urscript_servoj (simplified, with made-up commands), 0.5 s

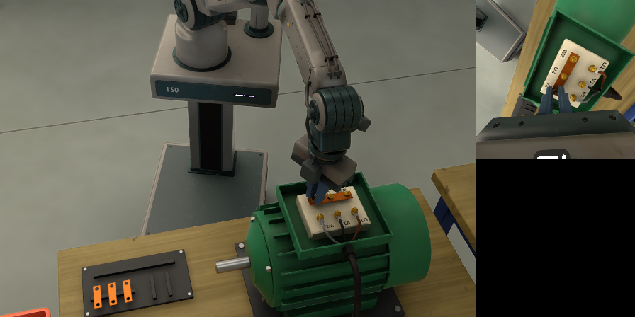R joints -39 49 -25 55 18 80 59, 637 303 292, -1 -2 -100, 65 76 -2, 10. Torso joints 551. Camera 1323 196 1128, -67 -4 -74, -9 100 3
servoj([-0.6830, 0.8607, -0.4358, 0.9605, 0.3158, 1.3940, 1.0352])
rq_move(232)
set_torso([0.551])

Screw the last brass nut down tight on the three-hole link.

servoj([-0.7607, 0.8935, -0.6260, 0.9594, 0.4586, 1.4187, 2.0442])
rq_move(255)
